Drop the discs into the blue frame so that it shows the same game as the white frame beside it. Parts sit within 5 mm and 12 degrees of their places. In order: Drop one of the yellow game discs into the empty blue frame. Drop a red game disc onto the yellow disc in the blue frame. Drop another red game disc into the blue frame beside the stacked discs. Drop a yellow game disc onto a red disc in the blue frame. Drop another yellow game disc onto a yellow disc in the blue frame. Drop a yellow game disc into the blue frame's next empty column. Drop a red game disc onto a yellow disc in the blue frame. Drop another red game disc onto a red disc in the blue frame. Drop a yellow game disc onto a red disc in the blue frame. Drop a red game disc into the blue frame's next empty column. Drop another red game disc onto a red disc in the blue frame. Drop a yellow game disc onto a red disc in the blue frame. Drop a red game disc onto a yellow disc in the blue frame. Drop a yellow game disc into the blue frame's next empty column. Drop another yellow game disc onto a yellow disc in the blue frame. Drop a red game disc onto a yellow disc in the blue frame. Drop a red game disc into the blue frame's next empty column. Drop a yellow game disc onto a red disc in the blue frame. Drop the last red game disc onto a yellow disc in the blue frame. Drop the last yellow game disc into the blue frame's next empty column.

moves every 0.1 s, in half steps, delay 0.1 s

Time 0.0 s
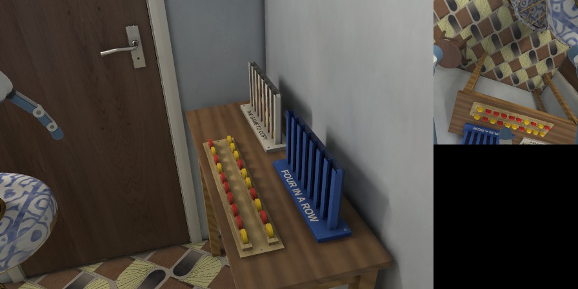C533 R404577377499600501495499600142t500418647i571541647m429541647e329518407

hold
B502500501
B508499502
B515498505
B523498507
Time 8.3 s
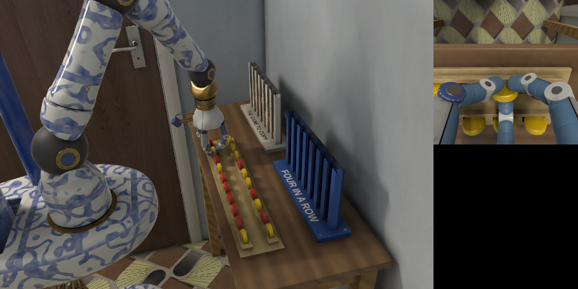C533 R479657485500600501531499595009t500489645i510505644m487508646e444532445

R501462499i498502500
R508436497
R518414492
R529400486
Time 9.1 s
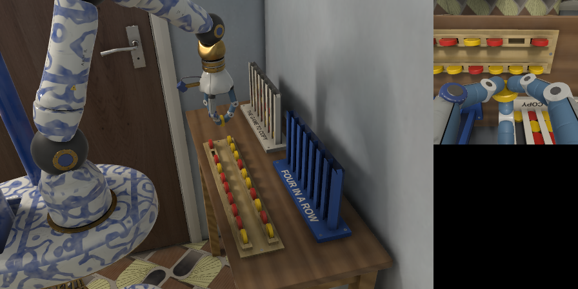C533 R489626480500600500531500595008t500490645i510505645m487508646e435524434

R573420464m508494496
R582428464
R587436463
R596450466
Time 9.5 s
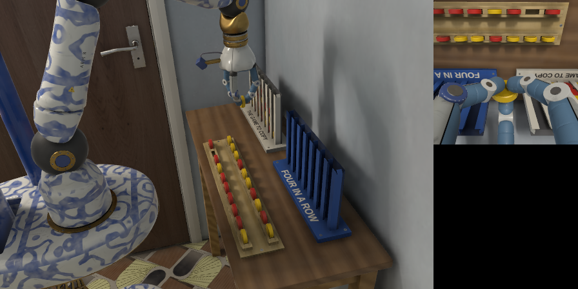C533 R504609472500600500531500595008t500490645i509505644m487508646e437524431

R603464470i496502499m509493495
R605486474
R598502476
R573522482
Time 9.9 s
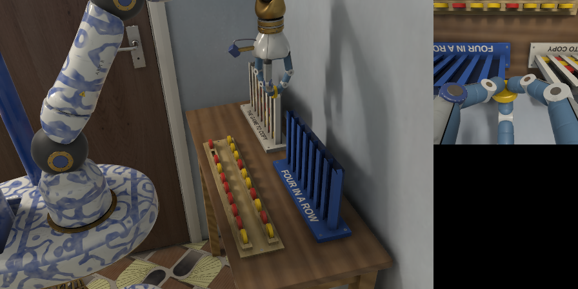C533 R525603466499600500531500595008t500490645i509505644m486508646e450531432

R545532489
R520534496
R507528498t500501500i499503501m506495497
R501518499
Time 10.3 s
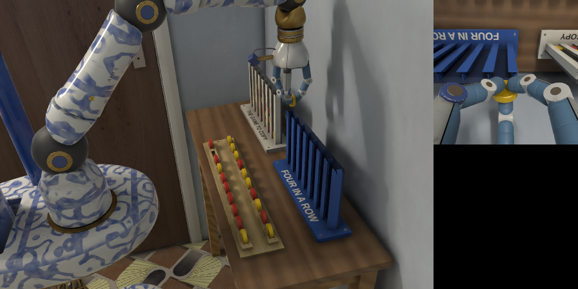C533 R533609464499600500531500595008t500490645i509505644m486508646e458538434

Ri499503500m507495496
Rm509494495
hold
R500500500
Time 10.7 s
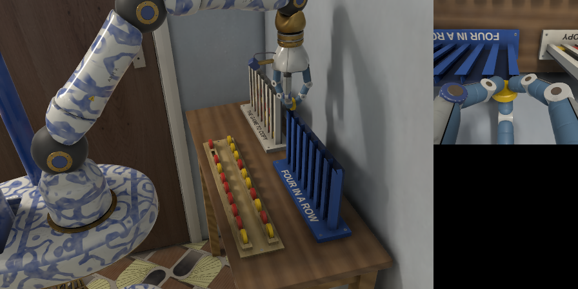C533 R533611464500600500531500595009t500489646i510506645m486508646e459538433

R504504498
R508510494
R507516495m508495496
R503516497
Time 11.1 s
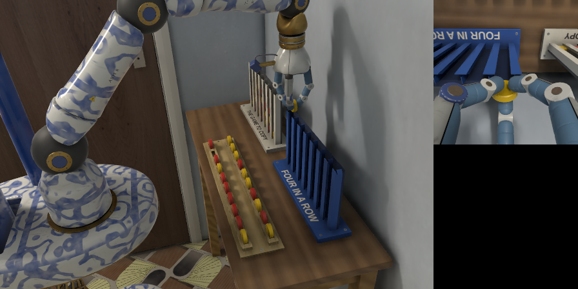C533 R534612463500600500531500595009t500489646i510506645m486508646e459539433

R499510499
hold
hold
hold
R500502500500502500500t500501499i499501500m504497498
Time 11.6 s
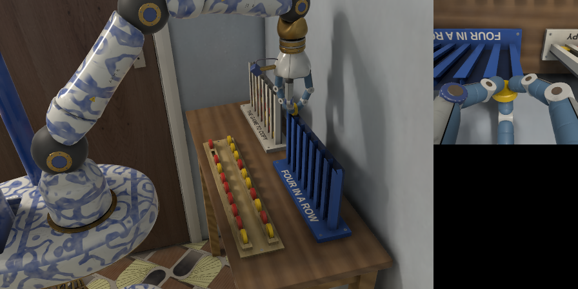C533 R534614463500600500531500595009t500490646i510506645m487508646e460539433

R500506500t500499500i499500500m501500500
R501506501i501501500m499500500
R501504501t500498500i502501500m499501500
R500502500t500497500i503502500m498501499
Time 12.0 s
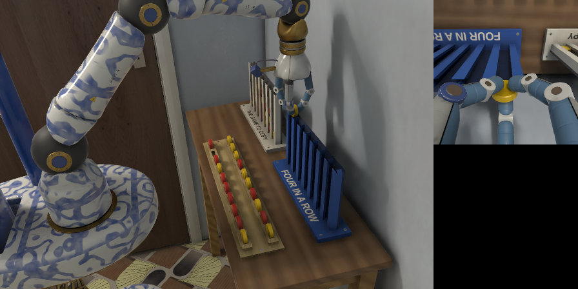C533 R535615463500600500532500595011t500489646i511506645m485509647e460539433

Rt500497500i503502500m498501499
Rt500490501i508505501m493504500
Rt500490501i507504501m494503500
Rm497502500
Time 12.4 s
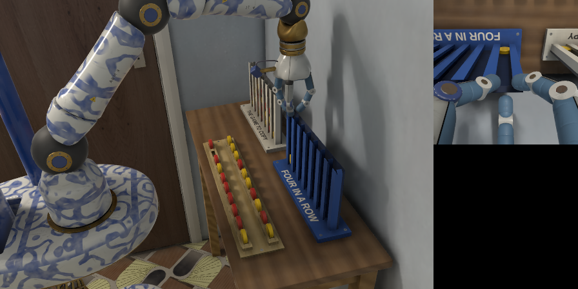C533 R535615463500600500532500595023t500482646i516509645m481511646e460539433

hold
R490492502
R478482507i501501500
R451480518
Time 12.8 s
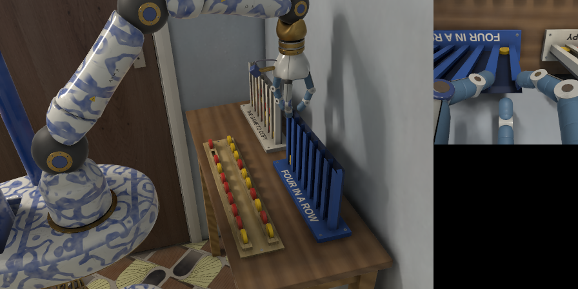C533 R533614463500600500532500595031t500476647i520512646m479512646e459539433

R425488529
R408496538
R402504543
R402512549
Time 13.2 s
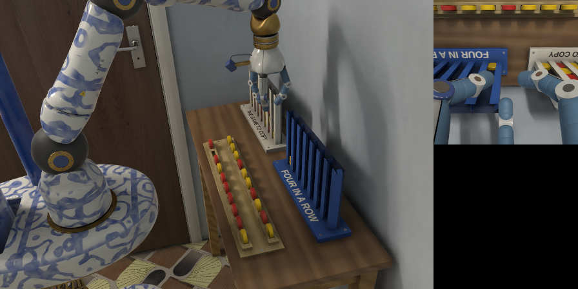C533 R518612470501600500532500595031t500476647i520512646m479512646e449531433

R405516551
R406522555
R411528557
R415538555
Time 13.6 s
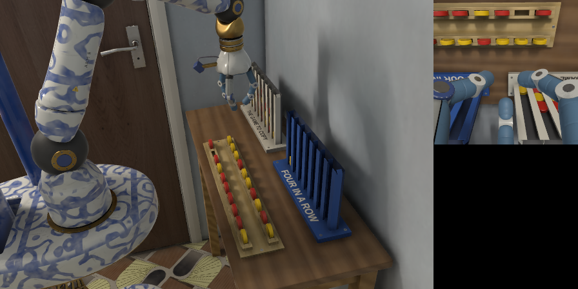C533 R498617481501600500532500595031t500476647i520512646m479512646e438526434

R419548553
R429564549501498501500
R441578541
R459592530
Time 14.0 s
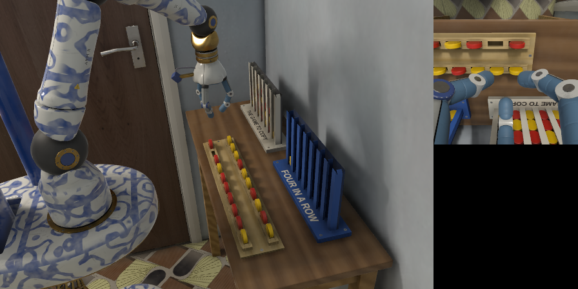C533 R482628492500600500532500595031t500476647i520512646m479512646e435525438

R474598520
R488588510e523526540
R494568503
R499550499
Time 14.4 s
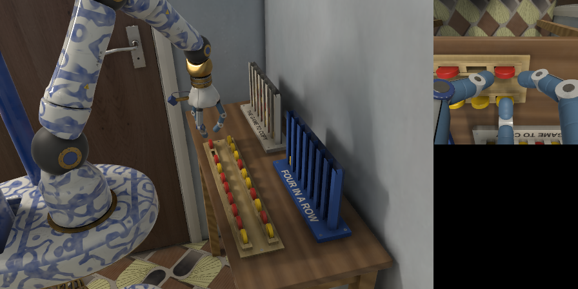C533 R477647496500600500532500595031t500476647i520512646m480512646e439530446

R501536499
R501520501
hold
R500500500
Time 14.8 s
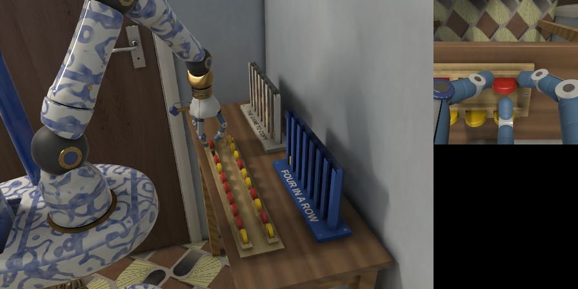C533 R477654496500600500532500595031t500476647i520512646m480512646e442533450

hold
Rt500502500i500499500
R500504500t500507500i495497500m505497500
R500512500t500508500i493496500m507496500
R500514500t500503499i496497499m504497499
R501510499t500501500i500500501m500500501
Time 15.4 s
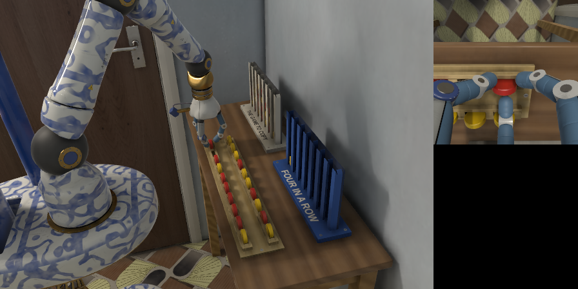C533 R477655496500600500532500595023t500482647i517510646m483510646e443534450

R500506497t500504500i497498500m503498500
Rt500504501
Rt500504500i496498500m504498500
Rt500502499i498499499m503499499
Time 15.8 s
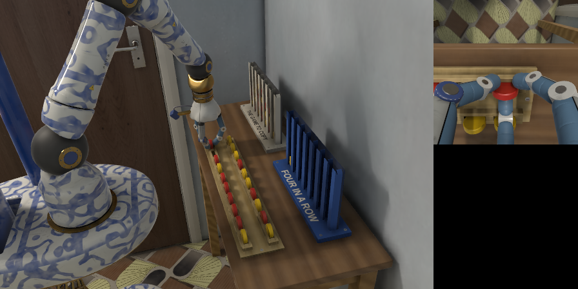C533 R477656495500600500532500595016t500486647i514508646m486508647e443535451

Rt500504498i494497497m506497497
R500488500t500506497i492495496m509495495
R500472500i493496496
R506446497t500505498i494499498m509494496
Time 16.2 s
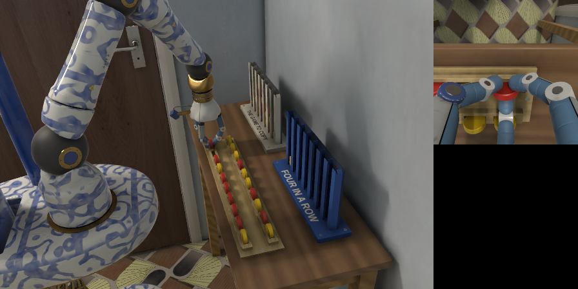C533 R477656496500600500532500595010t500488646i511505645m487508646e443534451

R512422492i496501499m509493495
R525410482i496502499
R536408473i496503499
R547410467m508492495
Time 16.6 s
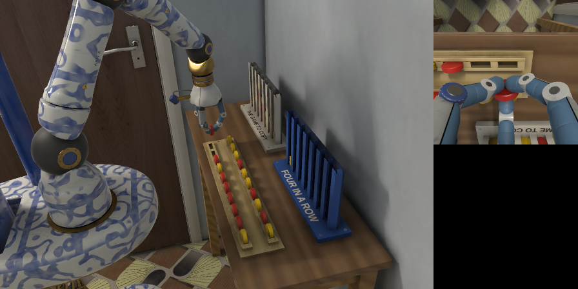C533 R480641494500600500532500595007t500490645i509503644m487508646e438529444

R553418462
R560424457
R564430453
R570434450
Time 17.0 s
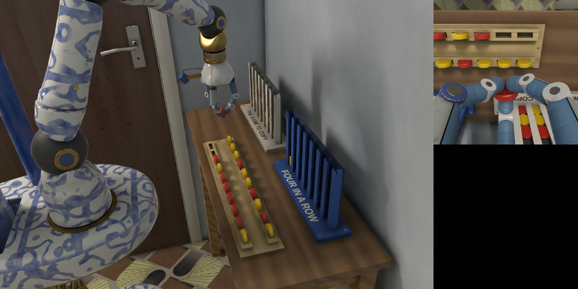C533 R490624486500600501532500595007t500490645i509504644m487507646e436525437

R575442450i496504500
R580450451
R586458453
R591468456499502499500
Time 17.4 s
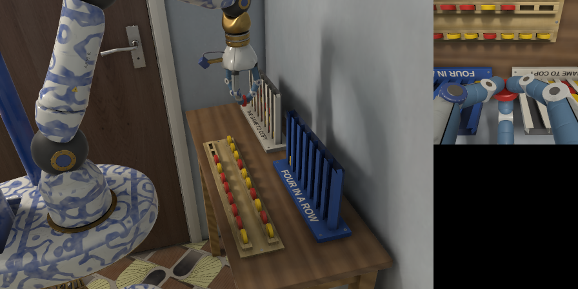C533 R506611475500600501532499595007t500490645i509504645m487508646e440526433

R594480459
R592494462t500504498i496498497m509495495
R586506468
R564520477
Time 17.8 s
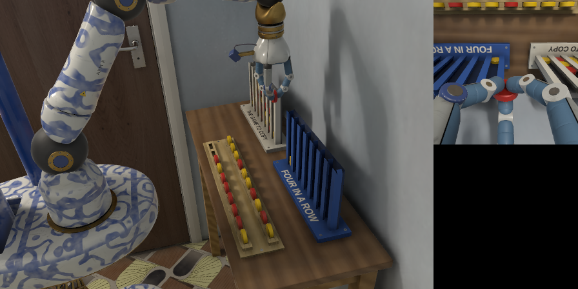C533 R525606466499600500532500595007t500490645i509504645m487508646e452533433

R540530485
R518530495i496502499m508494496
R506528497
R501518499
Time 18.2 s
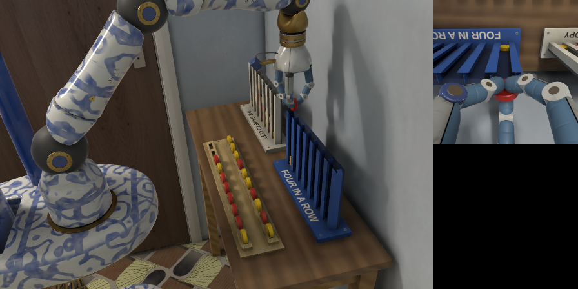C533 R535611463500600500532500595006t500490645i509502643m487508646e460539434

hold
Rm509493495
hold
Rm507494496
R500504500t500501499i499501499m503497498
